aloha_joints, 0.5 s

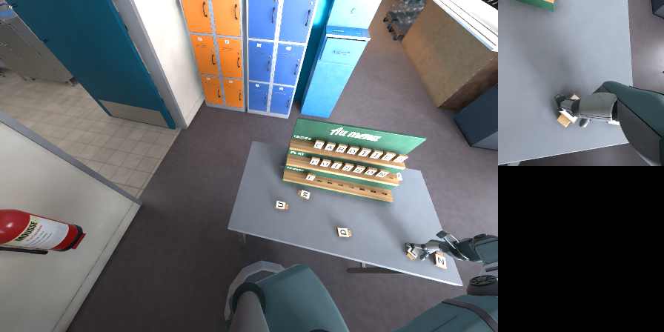R joints -3 74 52 54 -14, 667 39 17, -58 -18 -80, 76 24 -61, 0, tips 69 47 109, 21 42 64, 5 42 112. Torso joints 710. Base. Head 70 58. Camera -36 238 828, 18 50 -84, 94 -34 0
[-0.053, 1.294, 0.908, 0.944, -0.249, 0.00, 0.069, 0.047, 0.109, 0.021, 0.042, 0.064, 0.005, 0.042, 0.112, 0.710, 0.000, 0.000, 0.000, 1.220, 1.005]

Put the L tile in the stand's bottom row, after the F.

[-0.059, 1.311, 0.902, 0.930, -0.243, 0.00, 0.069, 0.047, 0.109, 0.020, 0.042, 0.064, 0.005, 0.042, 0.112, 0.710, 0.000, 0.000, 0.000, 1.218, 1.005]
